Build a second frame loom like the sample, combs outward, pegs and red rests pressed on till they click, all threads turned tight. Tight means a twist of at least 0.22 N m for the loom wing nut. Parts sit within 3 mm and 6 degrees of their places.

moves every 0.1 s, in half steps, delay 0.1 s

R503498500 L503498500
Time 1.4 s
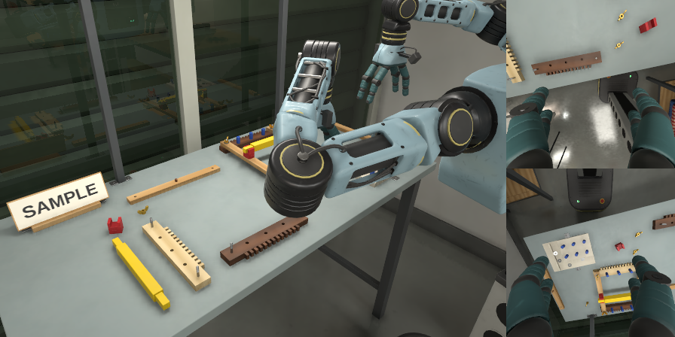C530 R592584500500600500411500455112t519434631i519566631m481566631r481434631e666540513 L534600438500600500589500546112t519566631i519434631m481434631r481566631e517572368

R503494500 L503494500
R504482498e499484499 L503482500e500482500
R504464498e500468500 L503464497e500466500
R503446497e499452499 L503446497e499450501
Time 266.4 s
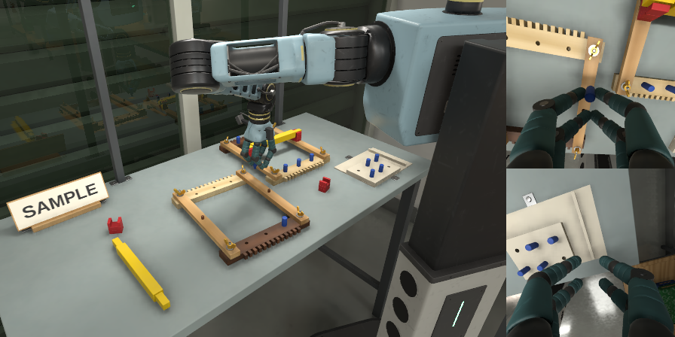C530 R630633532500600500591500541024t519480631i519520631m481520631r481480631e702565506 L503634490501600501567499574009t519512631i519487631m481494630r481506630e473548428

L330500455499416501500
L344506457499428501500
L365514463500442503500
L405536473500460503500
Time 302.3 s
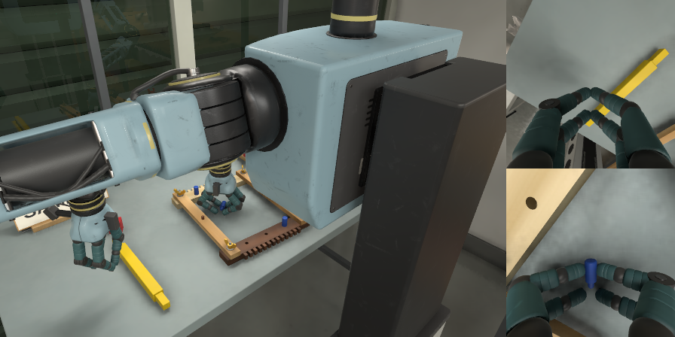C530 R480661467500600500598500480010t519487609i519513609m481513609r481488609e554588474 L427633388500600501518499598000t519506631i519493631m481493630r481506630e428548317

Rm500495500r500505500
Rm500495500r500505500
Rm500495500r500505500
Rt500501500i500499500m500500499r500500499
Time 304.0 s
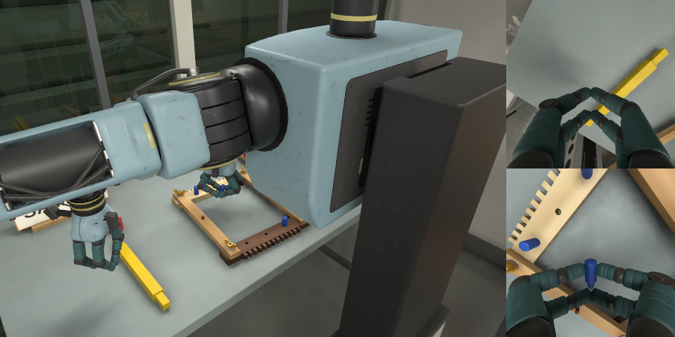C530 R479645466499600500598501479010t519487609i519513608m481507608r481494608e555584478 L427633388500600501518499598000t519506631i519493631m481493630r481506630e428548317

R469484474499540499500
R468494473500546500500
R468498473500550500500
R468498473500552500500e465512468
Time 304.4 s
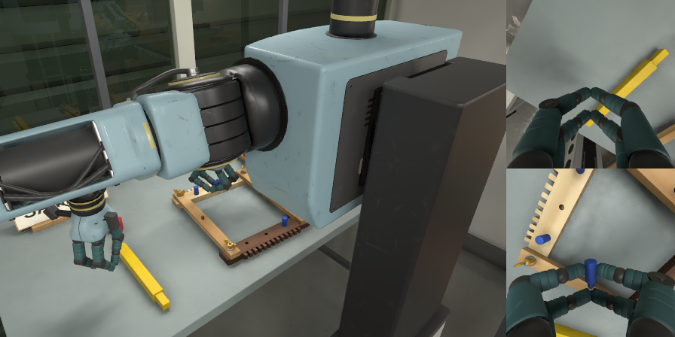C530 R474641463500600500592500460010t519487609i519513608m481507608r481494608e550583476 L427633388500600501518499598000t519506631i519493631m481493630r481506630e428548317

R468498473500552500500e464512465
R468500473500552500500
R468502473501548501500
R469510474501544501500
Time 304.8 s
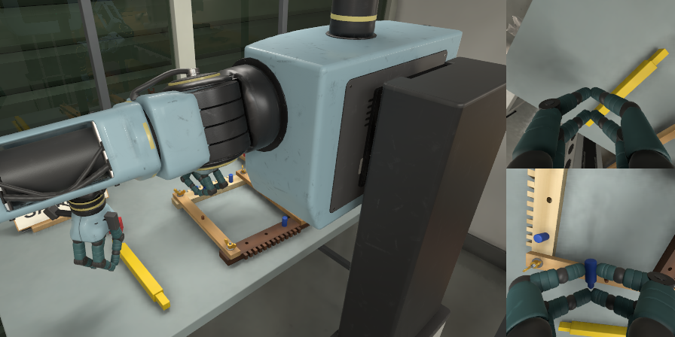C530 R468641458500600499575499434010t519487609i519513608m481507608r481494608e544585470 L427633388500600501518499598000t519506631i519493631m481493630r481506630e428548317

R475528480501532501500
R484546485500522500500
R491550492
R498542496
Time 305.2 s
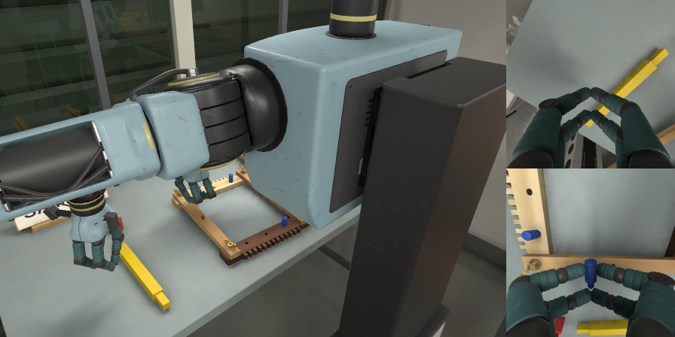C530 R463645454501600500559500419010t519487609i519513608m481507608r481494608e539586465 L427633388500600501518499598000t519506631i519493631m481493630r481506630e428548317

R501524499
hold
R503502500
hold
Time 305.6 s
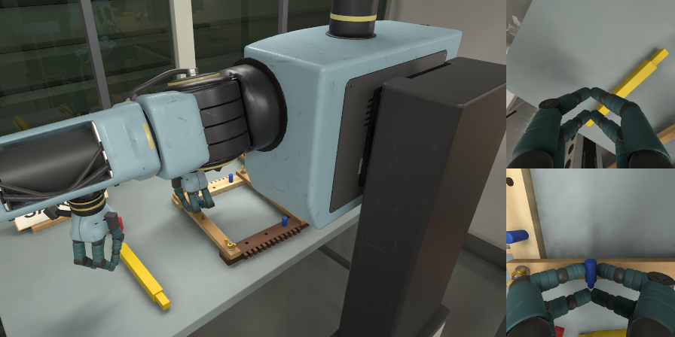C530 R463650454501600500557500418010t519487609i519513608m481507608r481494608e538587463 L427633388500600501518499598000t519506631i519493631m481493630r481506630e428548317

hold
R501504501
R501510501500500503500
R501516501
R501516501i500497499m500498499
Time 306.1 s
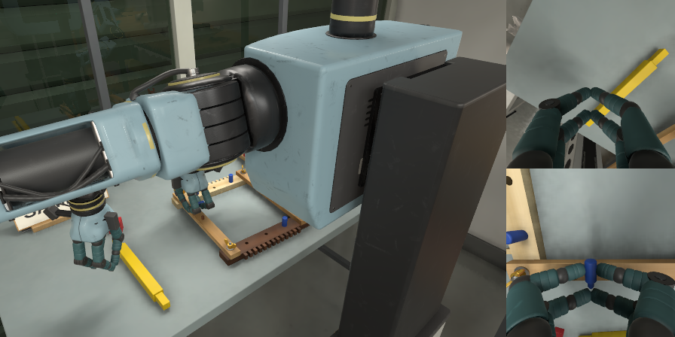C530 R463651454500600500558500418010t519487609i519513608m481507608r481494608e538587463 L427633388500600501518499598000t519506631i519493631m481493630r481506630e428548317

R503510500t500501500i500499500m500499500r500501500
Rt500499500i500501500m500501500r500499500
Rt500497500i500503500m500503500r500497500
R503500500t500494500i500505500m500505500r500495500
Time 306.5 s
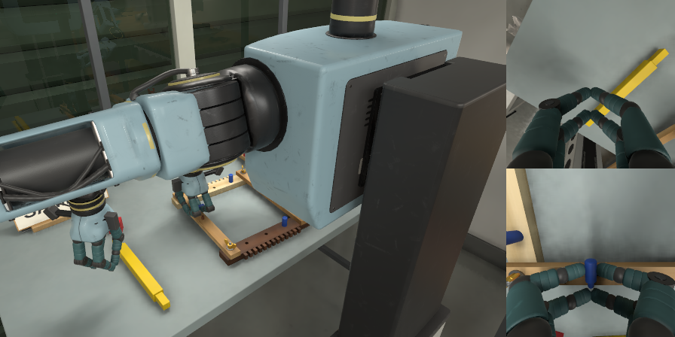C530 R462653454499600500558500418011t519487609i519514609m481507608r481493609e538587462 L427633388500600501518499598000t519506631i519493631m481493630r481506630e428548317

Rt500490500i500510500m500512500r500487500
Rt500491500m500511500
Rt500492500i500508500m500509500
hold
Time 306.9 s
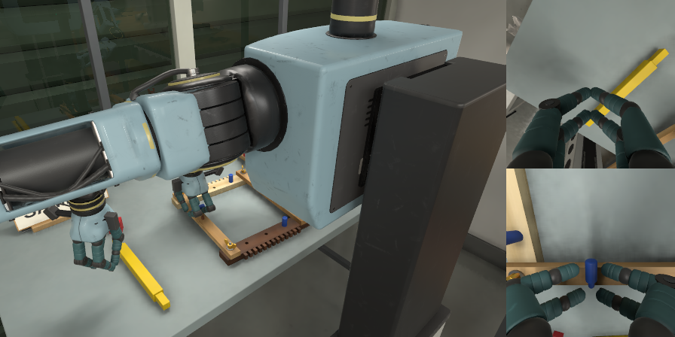C530 R463653454499600500558500418027t519478609i519521609m481516609r481483609e539588462 L427633388500600501518499598000t519506631i519493631m481493630r481506630e428548317

Ri500504500r500498500
Rt500500501i500499500m500499500r500500499
Rt500503499i500496499m500496498r500503498
Ri500495498r500504498
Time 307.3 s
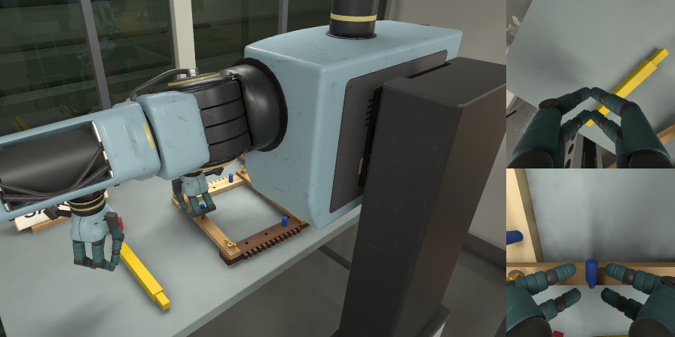C530 R462653454499600500557500418032t519476609i519524608m481520609r481480608e538588462 L427633388500600501518499598000t519506631i519493631m481493630r481506630e428548317

Rt500503499i500496499
Rr500502500
R503494500t500501501i500501502m500504502r500496502
R503484500
R503462500t500500501
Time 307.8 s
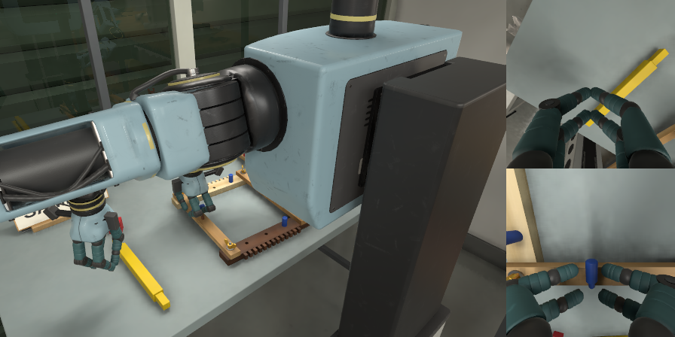C530 R462654454499600500558500418025t519479608i519520607m481518607r481483607e539588462 L427633388500600501518499598000t519506631i519493631m481493630r481506630e428548317

R503438500
R503420500
R503410500
R503418500
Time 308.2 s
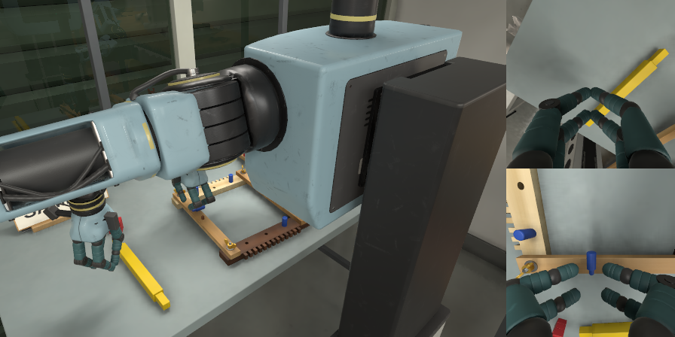C530 R462645454499600500557501418026t519479609i519521609m481521609r481479609e539586465 L427633388500600501518499598000t519506631i519493631m481493630r481506630e428548317

R503436500
R503462500
R503482500
hold
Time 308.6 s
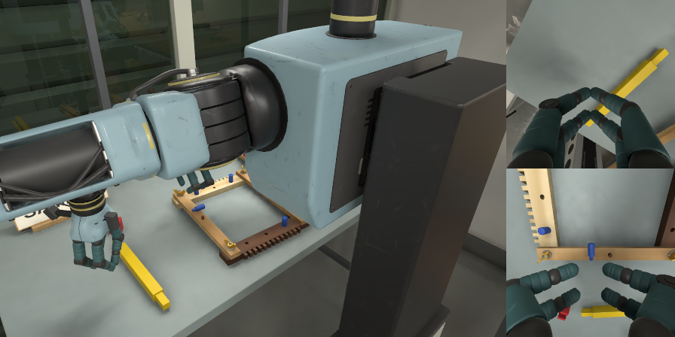C530 R462633454499600500558501418026t519479609i519521609m481521609r481479609e539583468 L427633388500600501518499598000t519506631i519493631m481493630r481506630e428548317

hold
R503498500
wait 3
Rt500498503i500502503m500502503r500498503
Rt500489513i500511513m500511513r500489513
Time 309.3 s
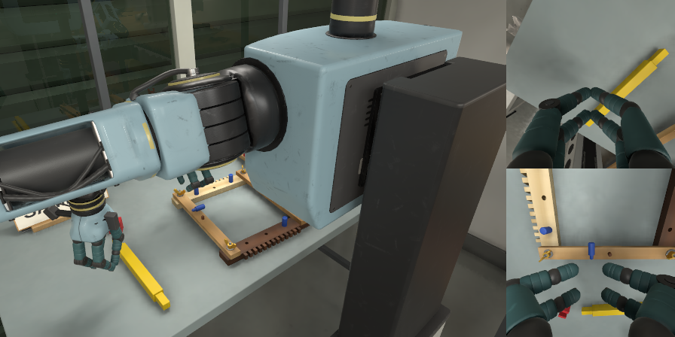C530 R462632454499600500558500418027t519479609i519522610m481522609r481479609e538583468 L427633388500600501518499598000t519506631i519493631m481493630r481506630e428548317

Rt500475520i500527521m500527521r500473521
Rt500461518i500538519m500538519r500462519
Rt500467509i500533510m500533510r500467510
Rt500481502i500519503m500519503r500481503
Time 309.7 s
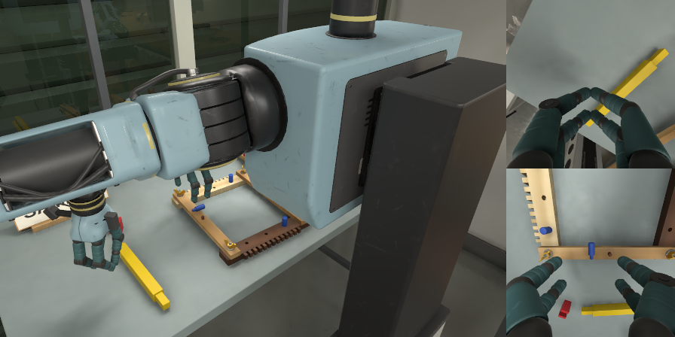C530 R462633454499600500558500418099t519441632i519556632m481556631r481444631e538583468 L427633388500600501518499598000t519506631i519493631m481493630r481506630e428548317

Ri500507500
Rt500498500i500504500m500505500r500495500
hold
R504500501499500501500t500512500i500489500m500489500r500511500
R507500501495500506500t500512500i500489500m500488500r500512500
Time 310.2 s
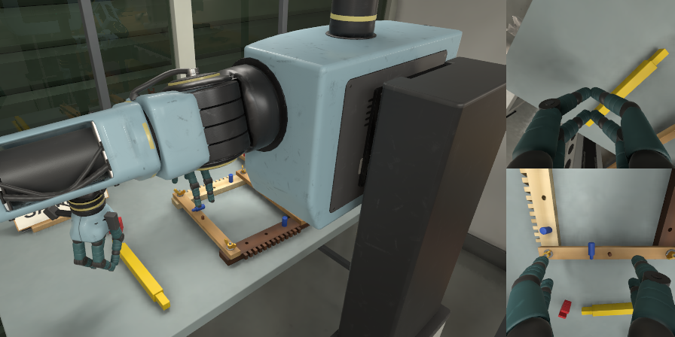C530 R462633454499600500558500418112t519434631i519565632m481566631r481435631e538583468 L427633388500600501518499598000t519506631i519493631m481493630r481506630e428548317

R512500505488500516500t500510499i500490499
R516498509480500528500t500510499i500491499m500491499r500510499e562532519
R519500509472500539500t500511499i500490499m500490499r500510499
R519500509467500548500t500512500i500489500m500490500r500511500
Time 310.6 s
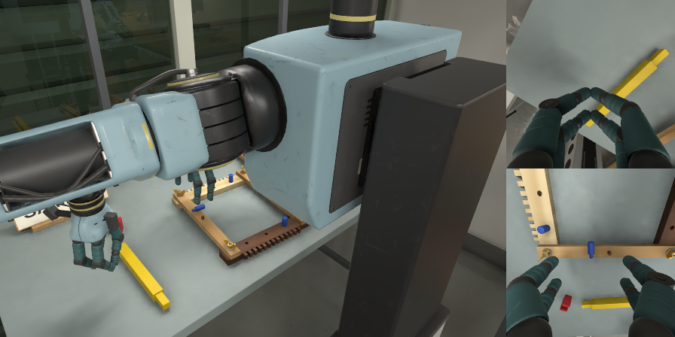C530 R464633455486598490558500418081t519452631i519549631m481550631r481451631e547587471 L427633388500600501518499598000t519506631i519493631m481493630r481506630e428548317

R517500508464500551500t500513500i500488500m500489500r500512500
R516500506463500553500t500513500i500488500m500488500r500512500
R515502508463500555500t500512500i500488500m500489500r500512500
R513502507463500555500t500512500i500488500m500489500r500512500
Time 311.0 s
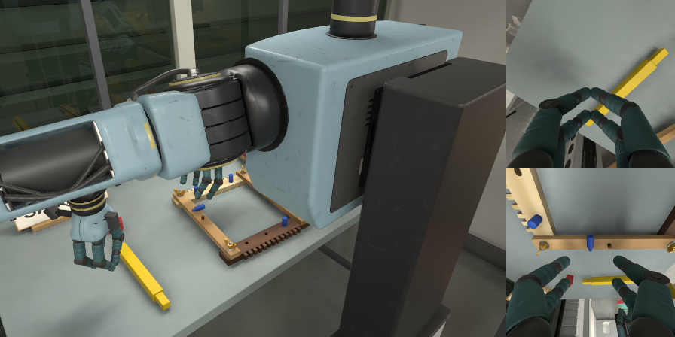C530 R465633456461588472558499418055t519466631i519538631m481538631r481463631e561592472 L427633388500600501518499598000t519506631i519493631m481493630r481506630e428548317

R513504507463502555500t500512500i500488500m500488500r500512500
R513504507461502554500t500505500i500488500m500488500r500512500
R510506507464502551500t500504500i500494500m500494500r500505500
R510508507468502547500i500495500m500494500r500505500
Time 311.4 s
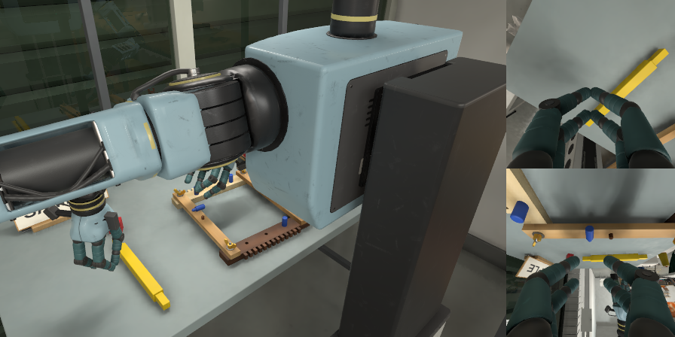C530 R466633456437563455558499418030t519477631i519524631m481525632r481476631e576598469 L427633388500600501518499598000t519506631i519493631m481493630r481506630e428548317

R507514504478502536500t500503500i500496499m500496499r500504499
R506520503485502522500t500506498i500491497m500491497r500509497
R503520500t500501500i500499500m500498500r500501500
Rt500499501
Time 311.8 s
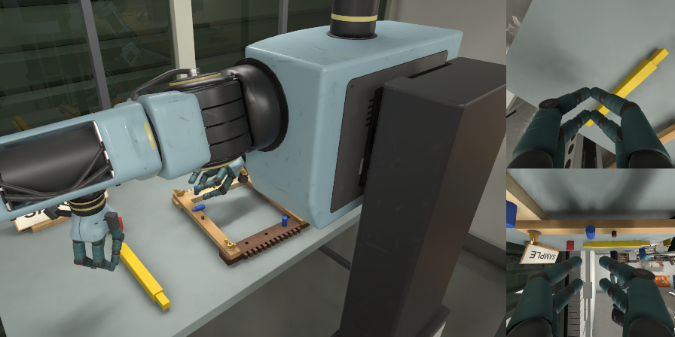C530 R467635457426543448557500418020t519482630i519518630m481519630r481482630e580601463 L427633388500600501518499598000t519506631i519493631m481493630r481506630e428548317

Rt500497501
hold
hold
R503506500
R504514498
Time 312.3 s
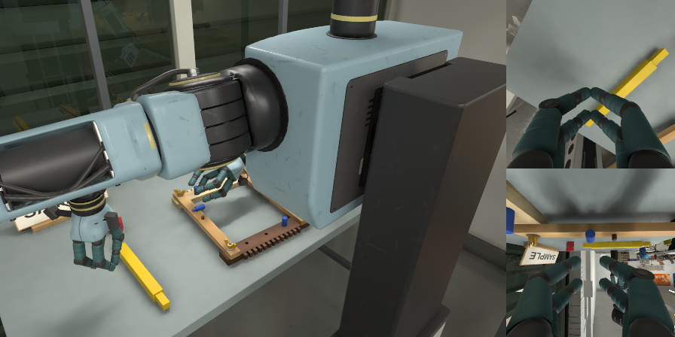C530 R467636457426543448557499418025t519479631i519520631m481521631r481480631e580602462 L427633388500600501518499598000t519506631i519493631m481493630r481506630e428548317

R503522497500498500500
R503528497
R503530497
R503532500
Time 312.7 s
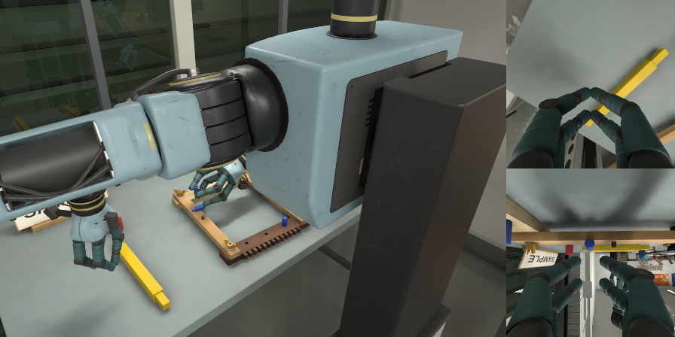C530 R467640457426543448558499418025t519479631i519520631m481521631r481480631e579603461 L427633388500600501518499598000t519506631i519493631m481493630r481506630e428548317

R503528500
R503522500
R503514500
hold
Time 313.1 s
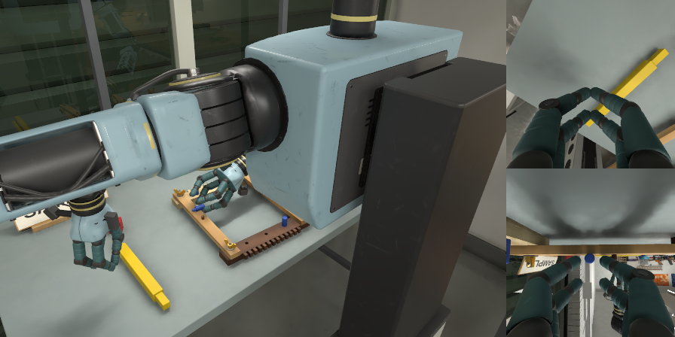C530 R467644457426542447558499418025t519479631i519520631m481521631r481480631e578603460 L427633388500600501518499598000t519506631i519493631m481493630r481506630e428548317

hold
Rt500505500i500495500m500494500r500505500
hold
Rt500505500i500495500m500494500r500505500
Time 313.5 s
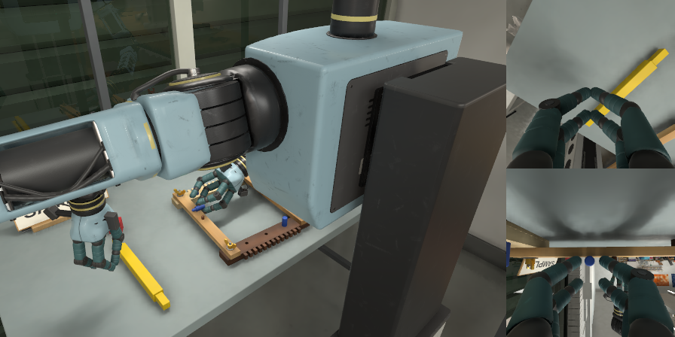C530 R467645457426543448558499418018t519483631i519517631m481517631r481483631e578603460 L427633388500600501518499598000t519506631i519493631m481493630r481506630e428548317

Rt500505500i500495500m500494500r500505500
Rt500505500i500495500m500494500r500505500
Rt500505500i500495500m500494500r500505500
Rt500499500i500499500m500494500r500505500
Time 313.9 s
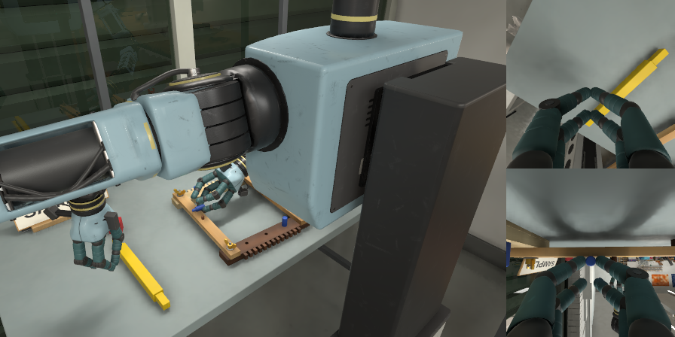C530 R467645457426543448558499418011t519487631i519514632m481511631r481487631e578603460 L427633388500600501518499598000t519506631i519493631m481493630r481506630e428548317

Rt500499500i500500499m500494500r500505500
Rr500505500
Rt500501499i500498499m500499499
Rt500505498i500492497m500495497r500505497
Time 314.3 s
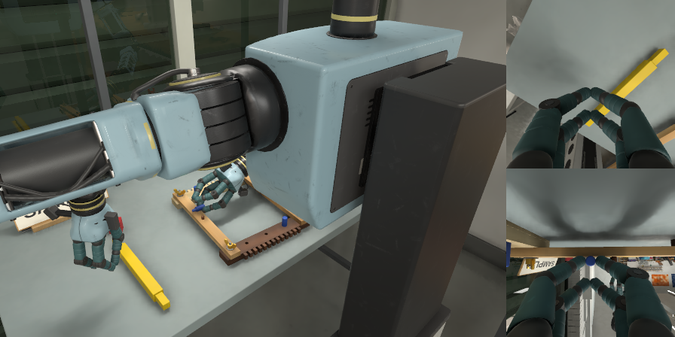C530 R467645457426543448558499418012t519486631i519515631m481506632r481492632e578603460 L427633388500600501518499598000t519506631i519493631m481493630r481506630e428548317

Rt500507498i500489497m500491496r500507496
Rt500506498
Ri500491497
hold
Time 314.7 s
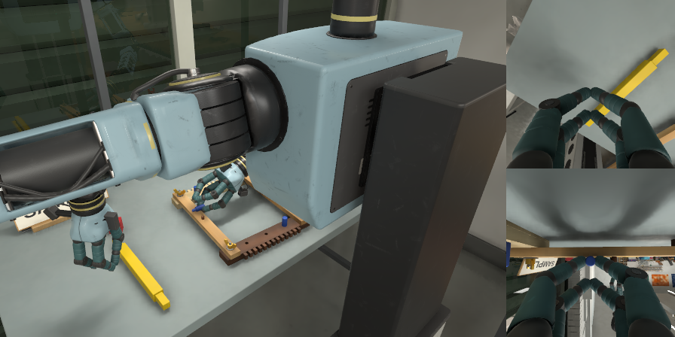C530 R467645457426543448558499418009t519487631i519513631m481505631r481493631e578603460 L427633388500600501518499598000t519506631i519493631m481493630r481506630e428548317

hold
R503488500
R503472500
R503446500
R503422500
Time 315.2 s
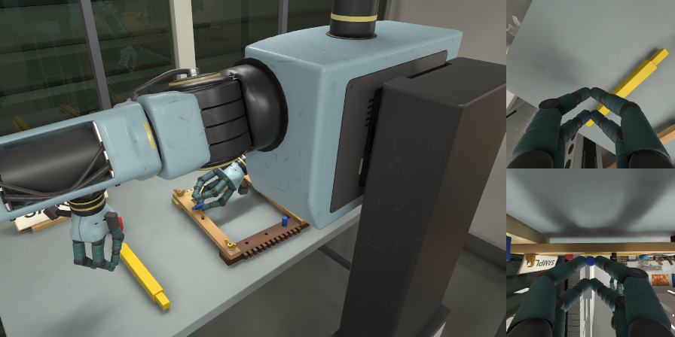C530 R467642457426543448558499418009t519487631i519513631m481505631r481493631e578603460 L427633388500600501518499598000t519506631i519493631m481493630r481506630e428548317

R503414503506494497500e507482528
R503420508511486491500
R505444518520472481500
R505468527530462470500
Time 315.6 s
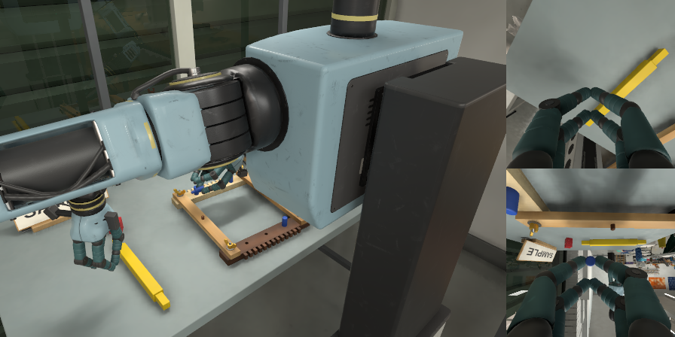C530 R467629457430547446561501421009t519487631i519513631m481505631r481493631e580600465 L427633388500600501518499598000t519506631i519493631m481493630r481506630e428548317

R506486532535454464500
R507494534538452462500
R507494534542452466500
R508494532547452470500
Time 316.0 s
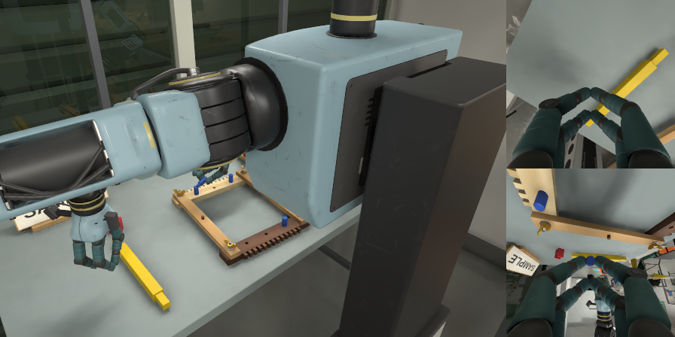C530 R469627463457570443580501440009t519487631i519513631m481505631r481493631e569592475 L427633388500600500518500598000t519506631i519493631m481493630r481506630e428548317

R510494531551452474500
R510496531551450477500
R508496529551450479500
R510496528553452484500
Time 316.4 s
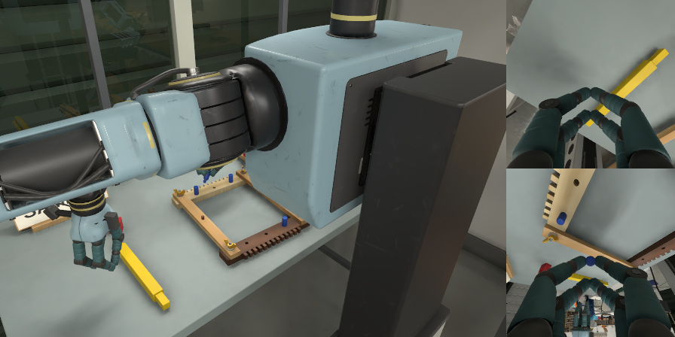C530 R470627468483589458594502465009t519487631i519513631m481505631r481493631e557582480 L427633388500600501518499598000t519506631i519493631m481493630r481506630e428547317

R510496528555452488500
R513496528555452493500
R513498528555452496500
R513498528555452499500
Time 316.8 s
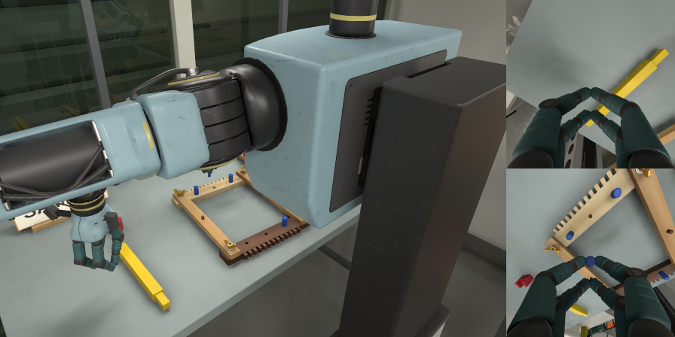C530 R472627474498599486600502494009t519487631i519513631m481505631r481493631e550576482 L427633388500600501518499598000t519506631i519493631m481493630r481506630e428547317

R513498528555452505500
R514500526554452509500
R515500528553452513500
R515504528549452515500
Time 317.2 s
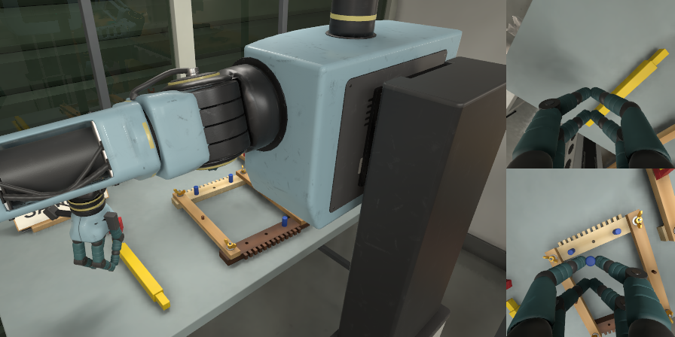C530 R474627480494598518597502523009t519487631i519513631m481505631r481493631e551572484 L427633388500600501518499598000t519506631i519493631m481493630r481506630e428547317

R514524523540460512500
R511548515529472510500
R506574508517486505500
R503584503
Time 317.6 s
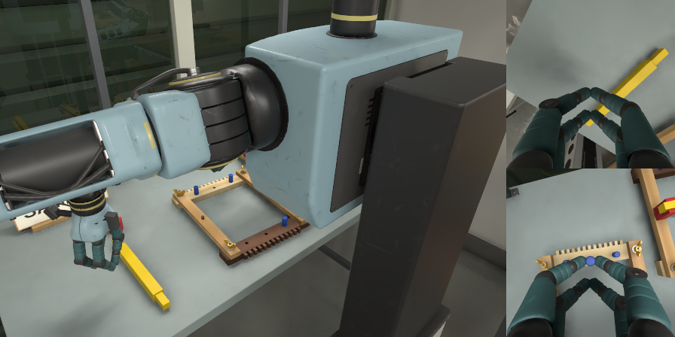C530 R475632484481591537590501544009t519487631i519513631m481505631r481493631e557572487 L427633388500600501518499598000t519506631i519493631m481493630r481506630e428547317

R503574500503498503500
R504554498
R504530498
hold
